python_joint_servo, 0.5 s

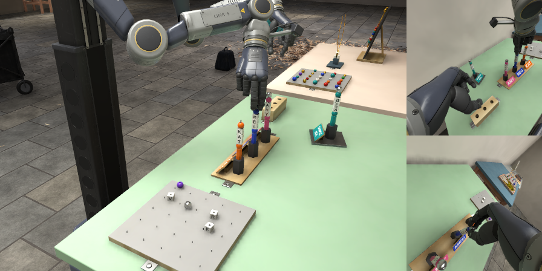R joints -18 48 -39 58 -7 -113 110, 521 -18 147, 0 0 -100, 38 -93 0, 6, tips 15 35 124, 24 55 125, 6 57 126, -11 42 56, -22 42 51. L joints 68 24 -35 95 62 -92 -30, 451 302 205, 1 -41 -91, -93 33 -15, 18, tips 15 -23 124, 15 -71 126, 6 -43 74, -10 -40 66, -21 -39 59. Torso joints 704. Base. Camera 824 -792 487, -45 76 -47, 86 51 0
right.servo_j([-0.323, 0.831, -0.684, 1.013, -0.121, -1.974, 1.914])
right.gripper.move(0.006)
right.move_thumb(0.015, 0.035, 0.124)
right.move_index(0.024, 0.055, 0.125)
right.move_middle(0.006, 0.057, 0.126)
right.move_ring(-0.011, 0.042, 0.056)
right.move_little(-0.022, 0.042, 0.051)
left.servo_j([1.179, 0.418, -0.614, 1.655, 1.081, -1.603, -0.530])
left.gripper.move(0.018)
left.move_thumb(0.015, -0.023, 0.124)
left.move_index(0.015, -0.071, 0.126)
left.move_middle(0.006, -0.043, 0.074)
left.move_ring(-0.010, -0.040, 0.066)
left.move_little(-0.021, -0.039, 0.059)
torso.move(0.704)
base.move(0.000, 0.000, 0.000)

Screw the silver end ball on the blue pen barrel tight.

right.servo_j([-0.192, 0.734, -0.799, 1.230, -0.151, -1.853, 1.622])
right.gripper.move(0.015)
right.move_thumb(0.015, 0.030, 0.125)
right.move_index(0.024, 0.061, 0.125)
right.move_middle(0.006, 0.061, 0.126)
right.move_ring(-0.011, 0.043, 0.056)
left.servo_j([1.179, 0.418, -0.615, 1.657, 1.080, -1.604, -0.529])
left.move_index(0.015, -0.070, 0.125)
left.move_little(-0.021, -0.039, 0.060)
